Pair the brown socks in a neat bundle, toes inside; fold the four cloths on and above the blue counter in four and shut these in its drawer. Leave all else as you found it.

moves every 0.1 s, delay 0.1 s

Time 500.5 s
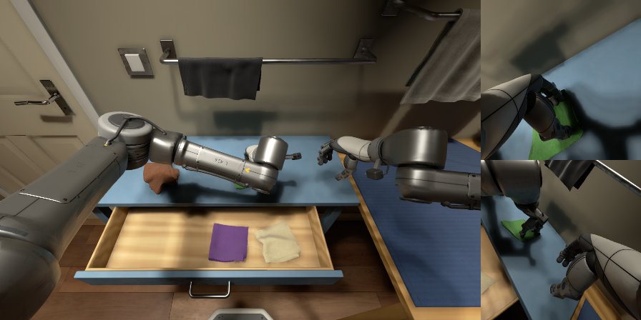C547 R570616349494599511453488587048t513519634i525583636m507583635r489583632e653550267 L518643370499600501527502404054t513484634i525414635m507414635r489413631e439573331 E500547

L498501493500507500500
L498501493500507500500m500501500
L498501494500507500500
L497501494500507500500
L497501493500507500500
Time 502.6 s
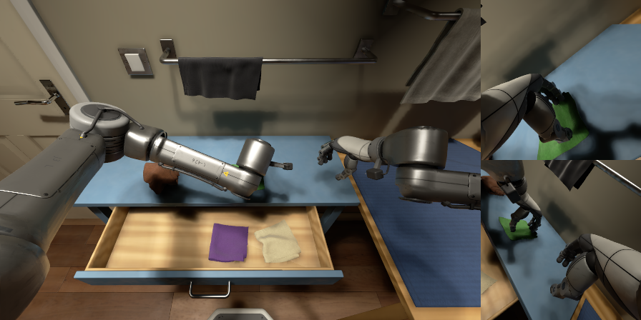C547 R570616349494599511453488587048t513519634i525583636m507583635r489583632e653550267 L516637363500600504498504400060t512488634i525412635m507412635r489411631e428567331 E500547

L497493495502500500500t500501500i500497500m500497500r500497500
L496497493503500500500i500499500m500499500r500499500
L494499491503500500500t500502500i500498500m500498500r500498500e497498500
L493500489503500500500t500501500r500499500e495501499
L493500488504500500500t500503500i500497500m500497500r500497500e496503499
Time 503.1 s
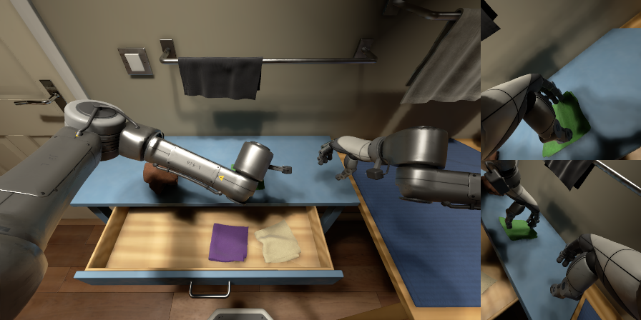C547 R570616349494599511453488587048t513519634i525583636m507583635r489583632e653550267 L514634360500600508498508400065t512490634i525409635m507409635r489408631e426566331 E500547

L492501486504500500500t500501500i500499500m500499500r500499500
L492500485504500500500t500503500i500497500m500497500r500497500
L492500484503500500500t500501500i500499500m500499500r500499500
L492501484503500500500t500503500i500497500m500497500r500497500
L492501485503500500500t500501500i500499500m500499500r500499500
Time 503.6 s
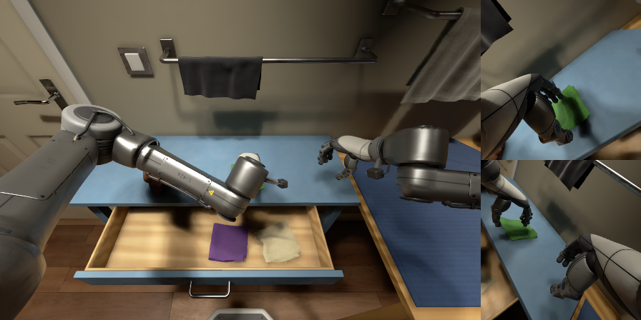C547 R570615349494599511453488587048t513519634i525583636m507583635r489583632e653549267 L510635353501599515498515401070t512492634i525406635m507406635r489405631e424568330 E500547

L493500487503500500500t499503500i500497500m500497500r500497500
L494500487503500500500t500501500i500499500m500499500r500499500
L494501489503500500500t499503500i500497500m500497500r500497500e499502499
L495501491502500500500
L497499495
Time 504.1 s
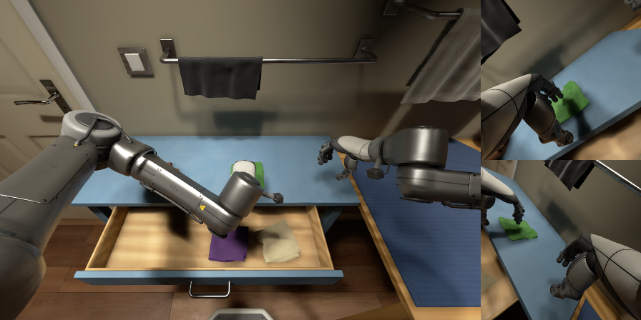C547 R570615349494599511453488587048t513519634i525583636m507583635r489583632e653550267 L508635347501598521498521402077t511495634i525402635m507402635r489402631e422571329 E500547

hold
hold
hold
R499499499 L499502499i500501500
L499505498r500501500
L499508498501500500500t500499500m500501500
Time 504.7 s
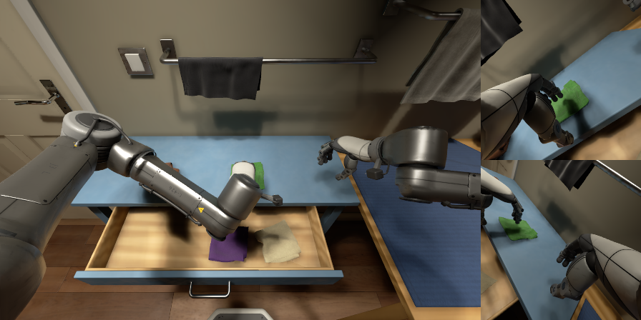C547 R570616349494599511453488587048t513519634i525583636m507583635r489583632e653550267 L507636346501598521498521402079t511496634i525402635m507401635r488401631e422572329 E500547

L500510499501499500500i500501500
L500512499t500496500i500503500r500501500
L500512498t500499500i500501500m500501500r500501500
L500511498e503506499
L499511498501499500500m500501500r500501500e504506499
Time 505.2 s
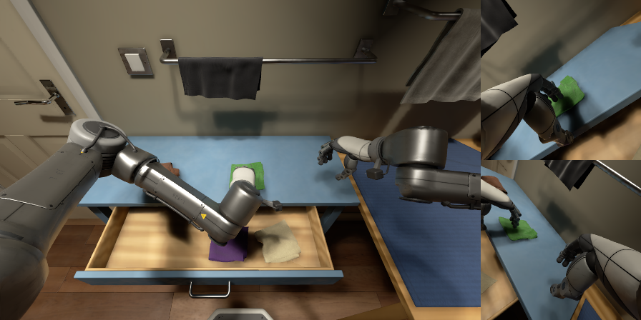C547 R570616349494599511453488587048t513519634i525583636m507583635r489583632e653550267 L507642346500598522499522402075t511494634i525404635m507402635r489402631e423576328 E500547

L499509498m500501500e503505499
L500506498t500499500i500502500m500502500r500501500
L500503498501500500500t500498500m500501500r500504500
L499501497t500493500i500504500m500502500r500506500
L499500496501500500500t500498500m500503500r500502500
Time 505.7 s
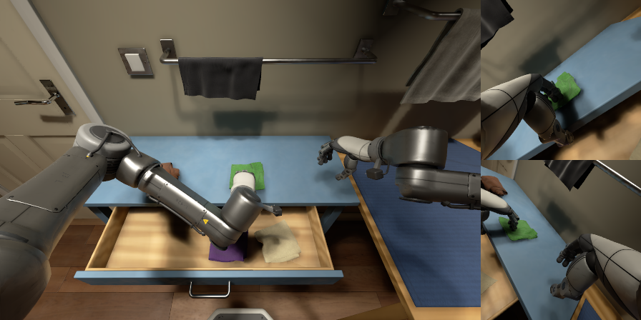C547 R570616349494599511453488587048t513519634i525583636m507583635r489583632e653550267 L508646346500597523500523403074t511494634i525405635m507404635r489404631e424578327 E500547

L499500496502500500500t501496500i500504500m500505500r500503500
L499500496i500504500m500505500
L499500496502500499500t501496500i500505500m500505500r500504500
L499500496502500499500m500505500r500503500
L499500496502500500500t501496500i500504500m500505500r500504500
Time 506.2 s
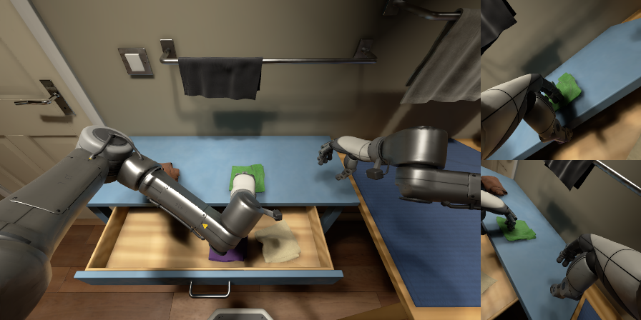C547 R570616349494599511453488587048t513519634i525583636m507583635r489583632e653550267 L508646344500597526500526403063t512488634i525410635m507408635r489410631e425580327 E500547

L499500496502500500500i500504500m500505500
L500500496502500500500t501496500i500504500m500505500r500504500
L499500496502500500500i500504500m500505500
L499500496502500500500t501496500i500504500m500505500r500504500
L499500495503500500500i500504500m500505500
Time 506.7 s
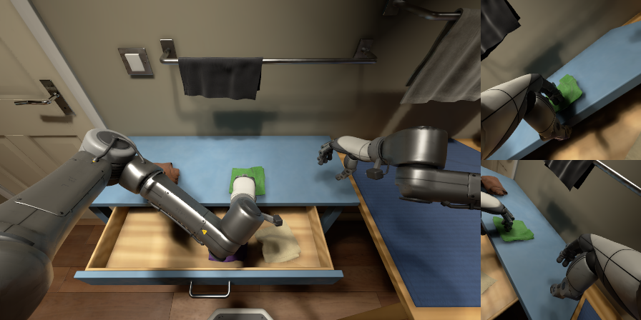C547 R570616349494599511453488587048t513519634i525583636m507583635r489583632e653550267 L508646343500595530500530405053t513483634i525415635m507413635r489415631e426582327 E500547

L500500495503500500500i500501500m500501500r500504500
L500500496503500500500t500494499i500504499m500502499r500504500
L499500496503500500500t500499500i500503500m500503500
L499500496504500500500t500497500i500504500m500505500r500502500
L499500496504500500500t500497500i500504500r500503500e506502500
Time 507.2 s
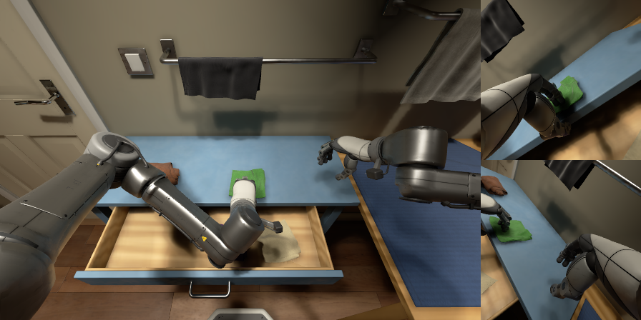C547 R570616349494599511453488587048t513519634i525583636m507583635r489583632e653550267 L508646341500594535499535406043t514477634i525420635m507417635r489421631e427584326 E500547

L499500496504500500500i500504500m500505500r500503500e505501501
L499500495504500500500t500497500i500504500m500505500r500504500
L499500495505500500500t500497500i500504500m500505500
L499500496506500500500i500504500m500505500r500503500
L499500496506500500500t500497501i500504500m500506500
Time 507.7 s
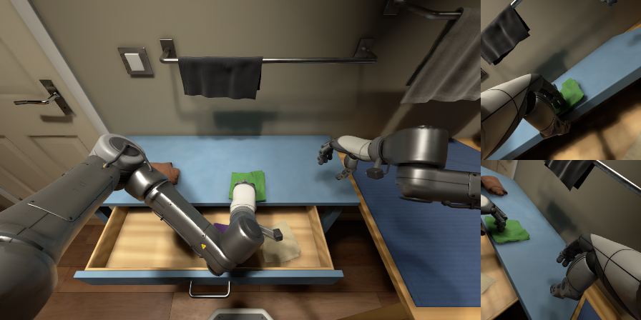C547 R570615349494599511453488587048t513519634i525583636m507583635r489583632e653549267 L508646339500590543499543410034t515474634i525425635m507423636r489426631e430585326 E500547

L500500495506500499500i500505500m500506499r500504500
L500500495506500499500t501496500m500505499
L499500496505500500500i500502500m500502499r500505500
L499500496t501492498i499504499m500503499r500505500
L499499496t500498500i500503500m500503500r500502500
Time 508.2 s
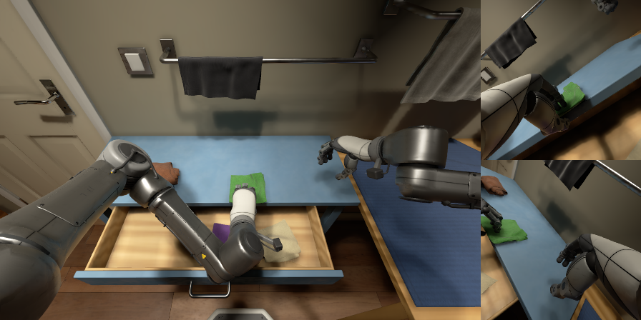C547 R570615349494599511453488587048t513519634i525583636m507583635r489583632e653549267 L508646338500585552500552415023t515469634i525431635m507429635r489431631e432589325 E500547

L499498497t500498500i500504500m500504500r500503500
L499498497t500499501i500504501m500504501r500504500
L499498497t500497500i500505500m500505500
L500498496t501497501i500505500m500505500e503497501
Lt501496500m500505499r500501500
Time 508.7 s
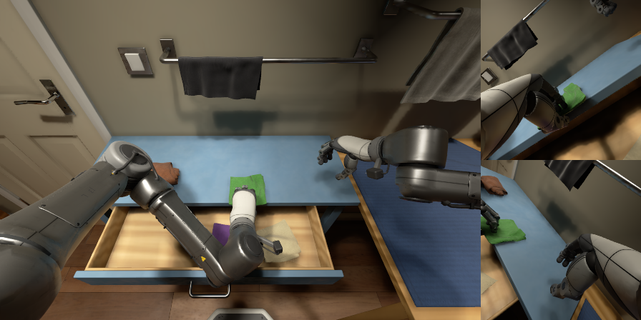C547 R570615349494599511453488587048t513519634i525583636m507583635r489583632e653549267 L508645337500585553499553415014t516465634i525435636m507433636r489437631e433589325 E500547

Lt500498499i499504499m500502499r500503500
Lt501493498i499506498m500503499r500506500
Lt501490497i499508497m500504498r500506500
Lt501491498
Lt500493498
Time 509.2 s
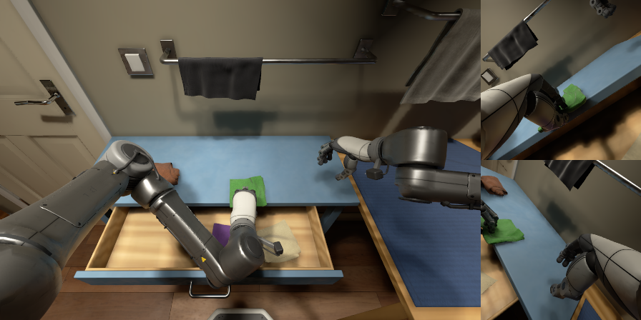C547 R570616349494599511453488587048t513519634i525583636m507583635r489583632e653550267 L508645336500585553499553415005t517459633i525439635m507437635r489442632e434589325 E500547

Lt500494498i499506498m499503499
Lt500494498
Lt500494498
Lt500495498
Lt500495498
Lt500495498
Lt500494498
Lt500494498
Lt500494498
Lt500494498
Lt500494498e493510495
Lt500494498e483528484
Lt500495498m500503499e477541474
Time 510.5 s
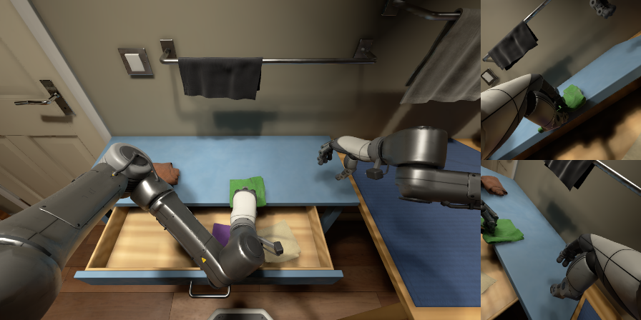C547 R570616349494599511453488587048t513519634i525583636m507583635r489583632e653550267 L508645336500585553499553415003t517458633i525440635m506437635r489444632e433590324 E500547

Lt500495498e477544468
Lt500495498e480544465
Lt500494498e484544462
Lt500494498e487543458
Lt500494498e491542455
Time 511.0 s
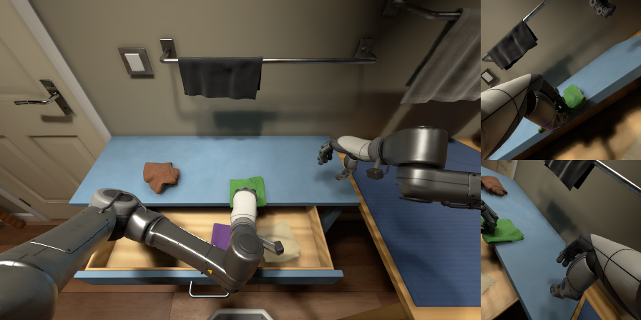C547 R570615349494599511453488587048t513519634i525583636m507583635r489583632e653550267 L508644336500585552499552415003t517458633i525440635m506438635r489444632e423612308 E500547

Lt500495498e495540452
L499501499t500495498e500538450
Lt500495499e504535447
Lt500495499e509533446
L498499500t500494498e509525457
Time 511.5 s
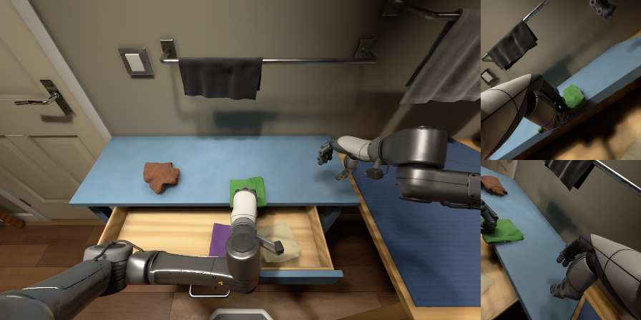C547 R570616349494599511453488587048t513519634i525583636m507583635r489583632e653550267 L508645336500585552499552415003t517458633i525440635m506438635r489444632e422632283 E500547

L498497500500500500500t500494498e506512479
L498493500499500500500t500495498
L498490500498500500500t500496499
L499487500498500500500t500496499
L499484500498500500500t500496499
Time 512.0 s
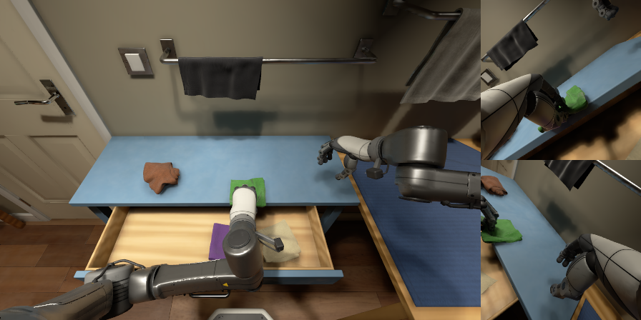C547 R570616349494599511453488587048t513519634i525583636m507583635r489583632e653550267 L508641336500587550499550413000t518457632i525441635m506439634r489444632e425638273 E500547

L499484500498500500500t500496499
L499484499498500500500t500496499
L498484499498500500500t500496499
L498483499499501500500t500495499e506500502
L496482498499504500500t500495499
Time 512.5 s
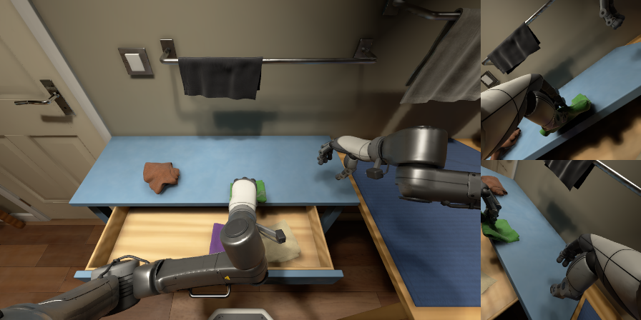C547 R570615349494599511453488587048t513519634i525583636m507583635r489583632e653550267 L507633337500588547499547412000t518457633i525441635m506439634r489444632e428638275 E500547

L495481497500506500500t500495499i499505499m500502500
L493480497500507500500t500495498i499506498r500501500
L493482496500509500500t500495498m500503499
L493485495500510500500t500494498i499507498r500502500
L492489495500510500500t500494498
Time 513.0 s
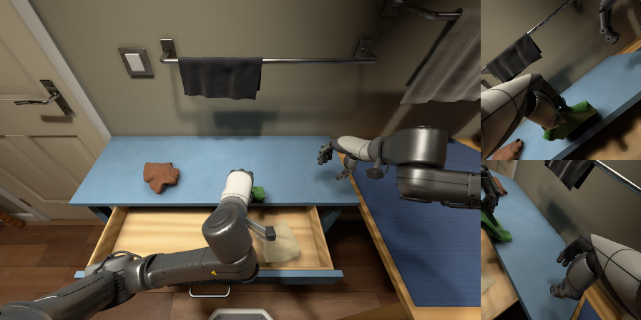C547 R570616349494599511453488587048t513519634i525583636m507583635r489583632e653550267 L505624335506589546487546412000t517457633i525442635m506440635r489445632e425636277 E500547

L491493495499510500500t500494498i499506498
L491496495499510500500t500493498
L490499494500511500500t500493498e469489500
L489500493500512499500t500493498
L488500492500513499500t500493498
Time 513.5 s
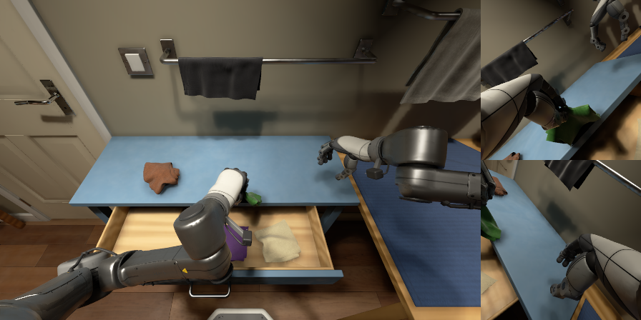C547 R570616349494599511453488587048t513519634i525583636m507583635r489583632e653550267 L501622333514589543470545416000t517457633i525442635m506440635r489446632e413632278 E500547

L487500492499514500500t500493498
L487500492499514500500t500493498
L486500491500515500500t500493498i499506498
L487500491500515500500t500493498e450457509
L486500491500515500500t500493498e443432526
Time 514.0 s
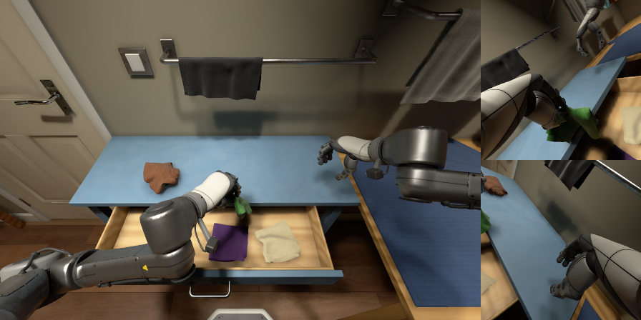C547 R570616349494599511453488587048t513519634i525583636m507583635r489583632e653550267 L496623328525590537449544426000t517457634i525442636m506440635r489446632e392623275 E500547

L485501492499515500500t500493498m500503500e449430522
L485501493499514500500t500493498i498507498e460444508
L486500492499514499500t500493498m500503499r500501500e469456498
L487500492499514499500t501492497
L488502494499513500500t501491497i499507497m500503498
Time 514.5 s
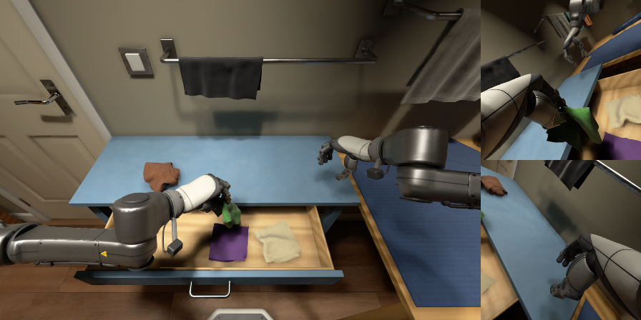C547 R570615349494599511453488587048t513519634i525583636m507583635r489583632e653549267 L489623324533590529432544441000t517457634i525442636m506441635r489447632e370594281 E500547

L488503495500513500500t501491497m500503499r500501500
L488505496500513500500t501491497
L488506495500513500500t501491497
L488508495499513500500t501491497
L488509494499513500500t501491497
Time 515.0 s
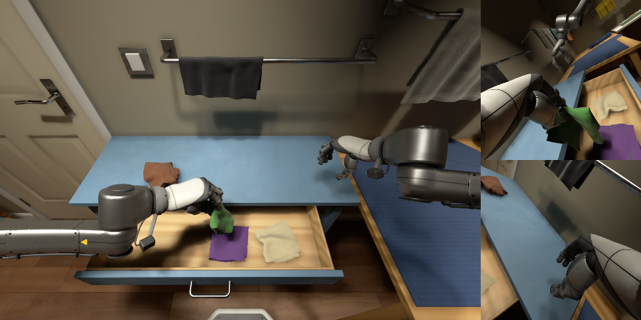C547 R570615349494599511453488587048t513519634i525583636m507583635r489583632e653549267 L483625321539590520420544459000t517457634i525442636m506441635r489448632e361580277 E500547

L488511495500513500500t501491497
L489512495500513500500t501491497
L489512495500513500500t501491498
L489512496500512500500t501491497
L489512496499511500500t501492497
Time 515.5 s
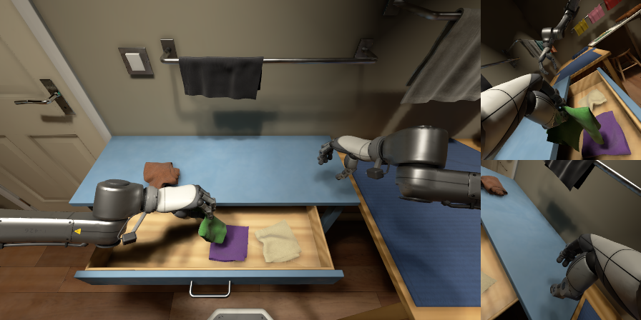C547 R570615349494599511453488587048t513519634i525583636m507583635r489583632e653549267 L478632318543590511413544479000t517457634i525442636m506441635r489448632e358570278 E500547

L490512496499511500500t501491497i499508498
L492511496500510500500t501491497
L493511497500508501500t501491497
L494509497500507501500t501491497
L495507497500506500500t501491497i498507497m500503499
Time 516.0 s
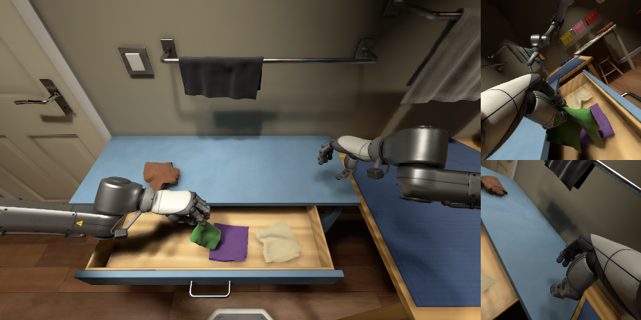C547 R570615349494599511453488587048t513519634i525583636m507583635r489583632e653549267 L473638316544590503410544495000t517457634i526443636m506441635r489448632e360563283 E500547

L496505498500504500500t501491497
Lt501490497
Lt501491497
Lt501491497
Lt501491497
